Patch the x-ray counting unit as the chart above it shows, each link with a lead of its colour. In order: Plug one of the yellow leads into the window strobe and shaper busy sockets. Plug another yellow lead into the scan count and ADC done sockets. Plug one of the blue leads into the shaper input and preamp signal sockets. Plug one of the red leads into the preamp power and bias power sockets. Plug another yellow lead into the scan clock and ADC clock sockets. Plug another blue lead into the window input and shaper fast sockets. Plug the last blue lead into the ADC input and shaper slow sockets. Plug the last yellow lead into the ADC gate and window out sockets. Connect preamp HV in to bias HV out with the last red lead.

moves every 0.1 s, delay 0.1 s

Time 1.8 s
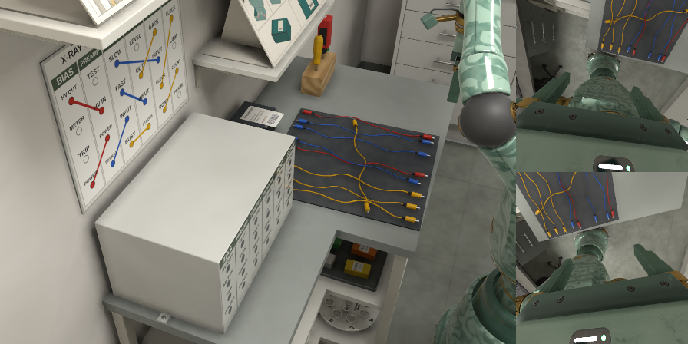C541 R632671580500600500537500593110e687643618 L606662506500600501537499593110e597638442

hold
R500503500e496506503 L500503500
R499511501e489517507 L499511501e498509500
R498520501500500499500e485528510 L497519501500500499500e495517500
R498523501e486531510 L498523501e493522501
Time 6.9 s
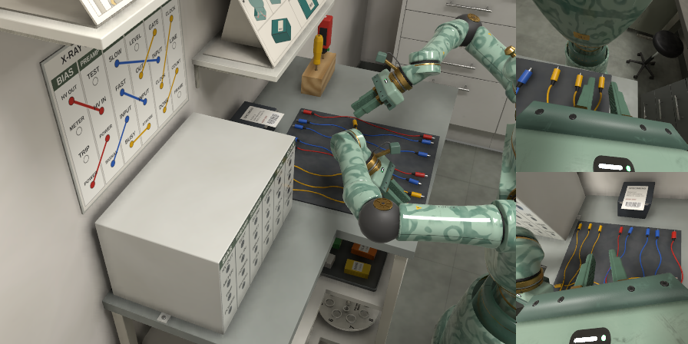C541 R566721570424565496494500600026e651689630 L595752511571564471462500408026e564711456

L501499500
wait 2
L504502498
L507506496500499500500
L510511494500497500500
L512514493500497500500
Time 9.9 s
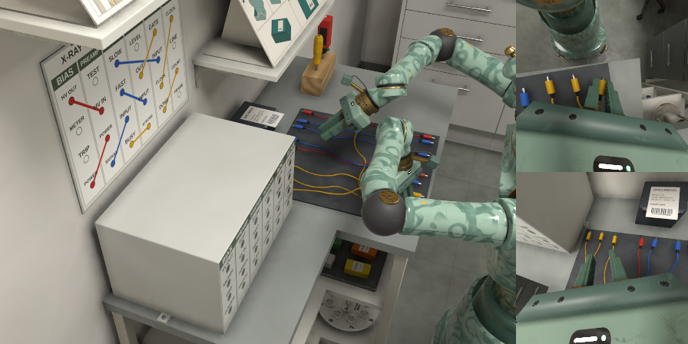C541 R541732556424565496494500600026e631694615 L597755509523595478430500428012e565702453

R456521474 L493497502521520516500
R460524476 L493497502520519514500
R465527478 L494497502518517511500
R472528483 L497498501514512507500
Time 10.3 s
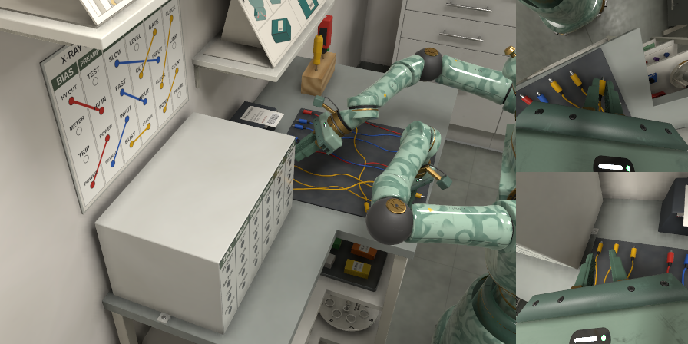C541 R521743545424565495494500600026e616703596 L593754510496600507412500453012e565699441

R479526487 L498499501509507504500
R487520492 L499499501505503502500
R493513496 L500499500
R497506499
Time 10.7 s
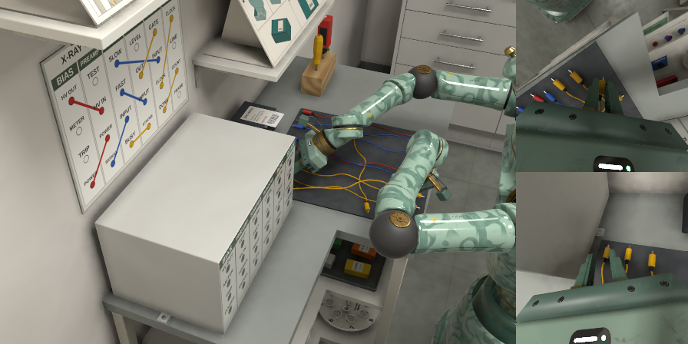C541 R515751541424565495494500600026e613708589 L592754510493598516409500459012e566700436

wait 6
R501499499
hold
hold
hold
R497502501
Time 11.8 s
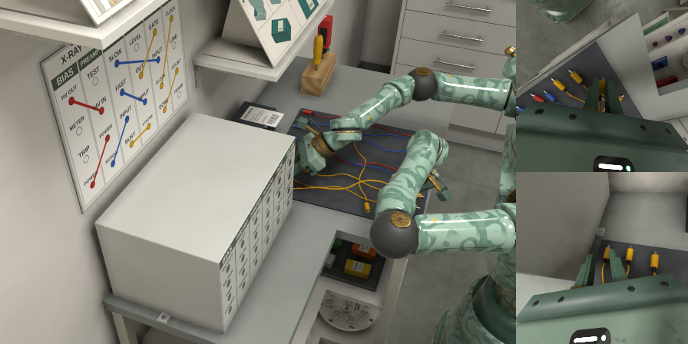C541 R515752541424564495494500600026e613709588 L593754510493598516409500459012e566700436

R494506501500499500500
R490512502500498500500
R487516502500498500500
R488517502
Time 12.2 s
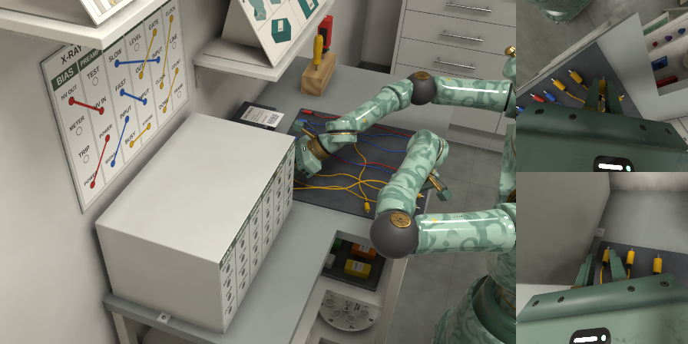C541 R511757541424565494492500600026e612713584 L593754510493598516409500459012e566700436

R493515501
R497511501500499501500
R500508500
hold
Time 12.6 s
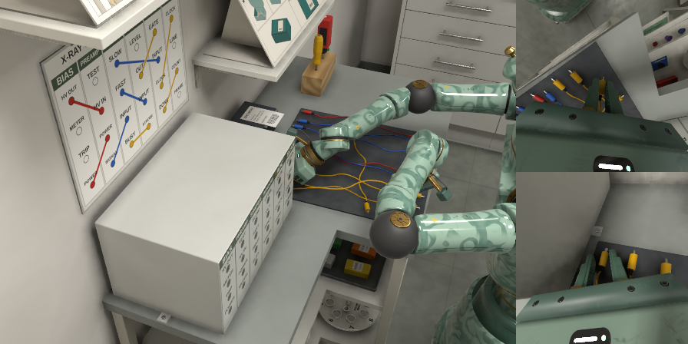C541 R508762542424564493491500600026e612717582 L593754510493598516409500459012e566700436

hold
hold
R501499500500500500474
hold
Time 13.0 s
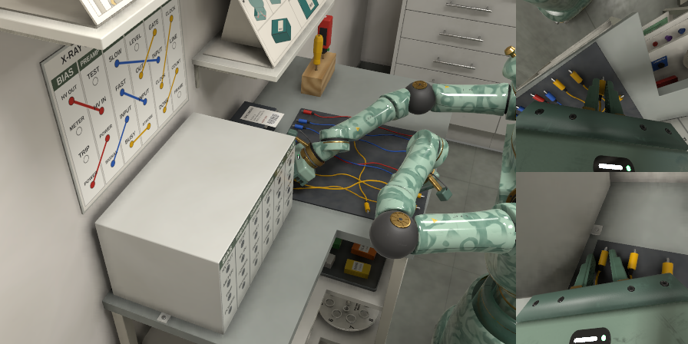C541 R509763542424564493491500600025e612717582 L593754510493598516409500459012e566700436

hold
hold
hold
hold
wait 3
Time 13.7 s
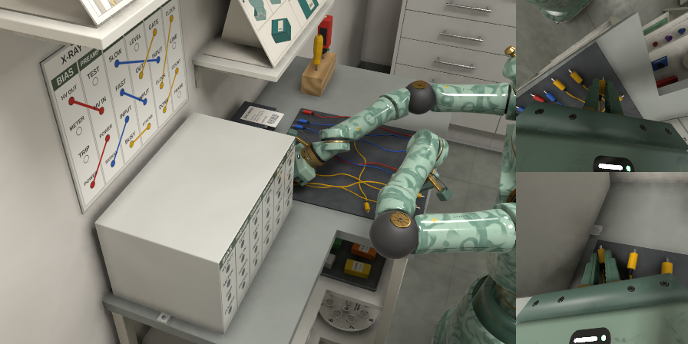C541 R509762542424564493491500600012e612717582 L593754510493598516409500459012e566700436

R500499500
R501494500
R503486500 L500499500500501500500
R506473500 L499497499498503500500
R509462500e502480512 L497495496497507499500
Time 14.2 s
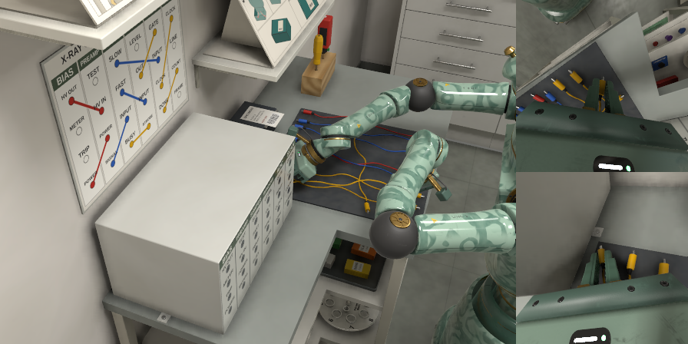C541 R510757542424564493491500600012e612713584 L592753510494599515408500460012e566700436

R511452501e503474513 L494491492494513498500
R512449501e504471512 L492488486492519498500
R515449501500501500500 L490484481489524498500
R518454501500502500500 L490482476487528499500
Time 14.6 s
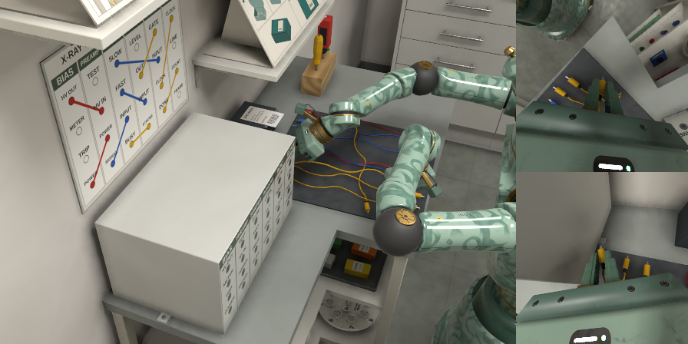C541 R515737542424564493491500600012e614702590 L589749505499600506401500485012e567695433

R523463501500504499500 L490480474486530500500
R528472501500506499500 L490480474486530501500
R532481501501508500500 L489480475486529503500
R534485501501509500500 L488480477487529504500
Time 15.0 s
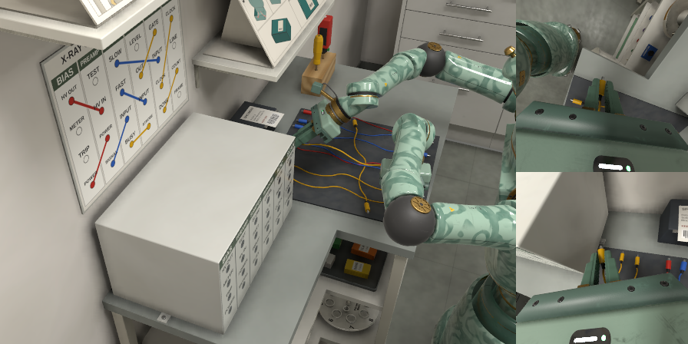C541 R525725543423564499499500600012e618691595 L585741494496599488404500527012e571683431

R536487501500510500500 L487480480487530506500
R536488501500509499500 L485480484488530507500
R536488501500509499500e509481504 L483480489488530509500
R536487501500510499500e508481501 L481480493489530510500
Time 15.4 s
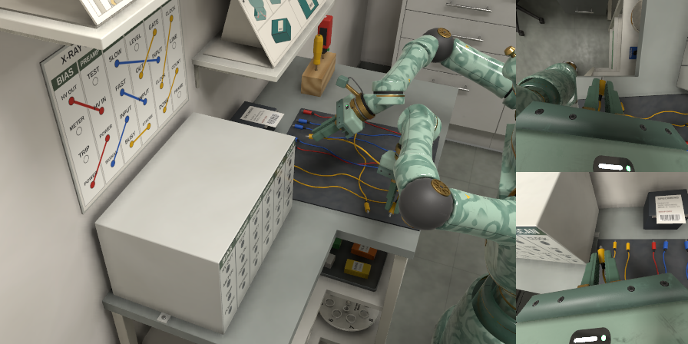C541 R540720543424564509512500599012e622683598 L578733487479595477424500565012e576672431

R536488500500510499500 L479480497491529510500
R536488500501509500500 L478480501492529511500
R536488501501509500500 L477480505493530512500
R536488501500510499500 L475480509494530513500
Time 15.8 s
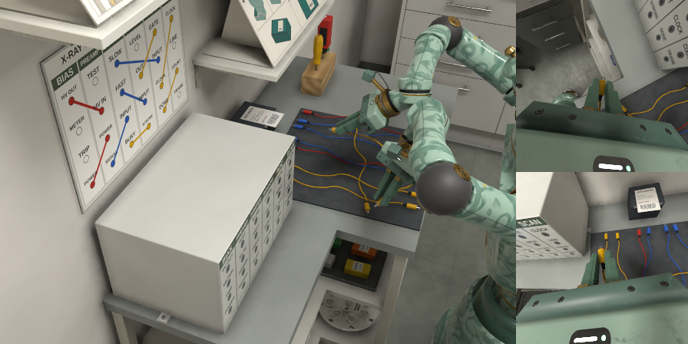C541 R555715543425564519525500597012e626674598 L569725488455587480459500591012e582664429

R534489500500509499500 L474480511496529513500
R529490500500508499500 L473481513498530513500
R521492500500506500500 L474481513499530513500
R514495500500504500500 L474481513500529513500
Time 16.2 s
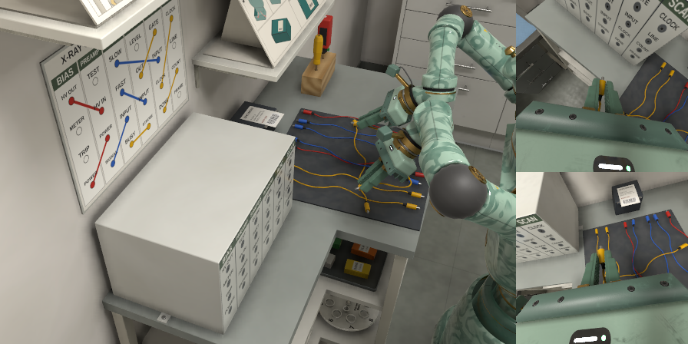C541 R566711544428564526535500594012e629668597 L559718492437578497495500600012e585662425

R507498500 L477483510502526512500
R502499500 L482485506503523510500
L488489503502517507500
L493493501502511505500
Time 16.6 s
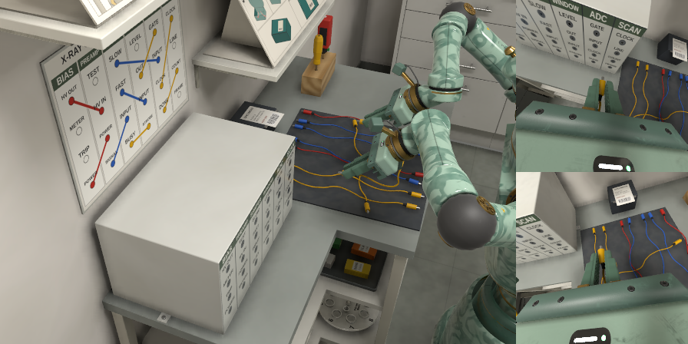C541 R568710544429564528537500593012e631666596 L550711496429566524533500594012e587670411

hold
L500498500
L501499500500500500500
hold
hold
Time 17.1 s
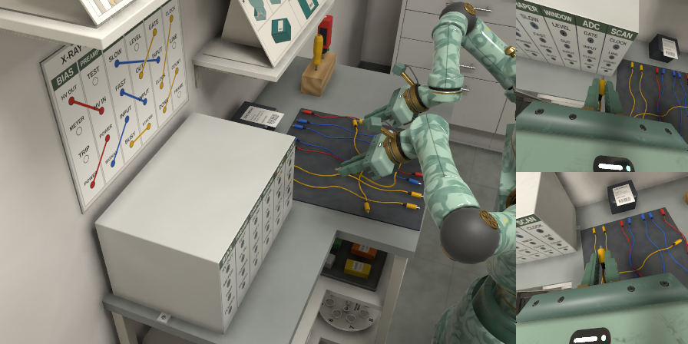C541 R568710544429564528537500593012e631665596 L549710496429564528537500593012e588672409

hold
B500505500
B501514500
B502524500
B503533501
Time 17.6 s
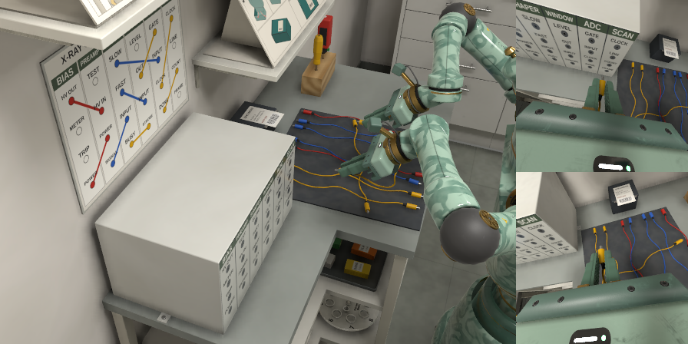C541 R567710541429564528537501593012e628666591 L548710493429564528537500593012e585672404

B503541501
B503549500
B504555500
B505560500
